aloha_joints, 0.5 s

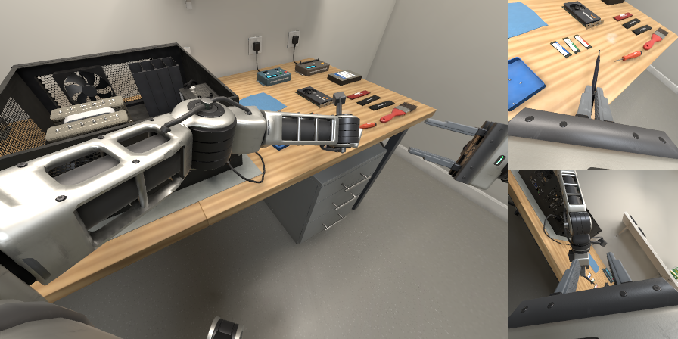R joints 27 29 7 83 -70 82 -132, 519 -226 167, 33 95 0, 38 -13 92, 50. L joints 80 -10 -102 46 -143 52 77, 669 -84 38, 79 -7 -61, -9 -100 -1, 7. Torso joints 345. Camera 118 20 409, 68 18 -72, 25 -97 0
[1.399, -0.170, -1.780, 0.805, -2.500, 0.899, 1.349, 0.07, 0.477, 0.498, 0.120, 1.453, -1.223, 1.431, -2.302, 0.45, 0.345]

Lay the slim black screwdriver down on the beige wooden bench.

[1.289, -0.248, -1.823, 0.625, -2.586, 0.788, 1.398, 0.00, 0.478, 0.498, 0.120, 1.451, -1.222, 1.432, -2.303, 0.45, 0.345]
